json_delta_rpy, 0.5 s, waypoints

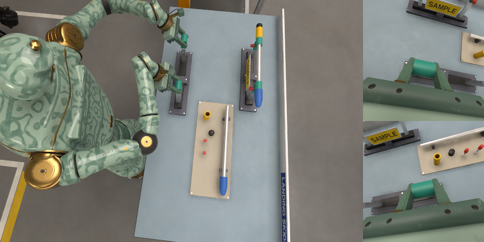R 476 121 1067, 64 -10 -76, -15 -99 0, 40. L 513 359 1065, 63 -9 -77, -15 -99 0, 40. Base. Camera 470 -287 1933, 1 27 -96, 100 -4 0

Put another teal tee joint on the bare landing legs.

{"right": {"position": {"x": -1.0, "y": -0.1, "z": -12.6}, "grip": 0.27}, "left": {"position": {"x": -1.2, "y": -1.4, "z": -13.0}, "grip": 0.27}, "base": {"forward": -0.1, "left": 0.2, "turn_left": 0.0}}
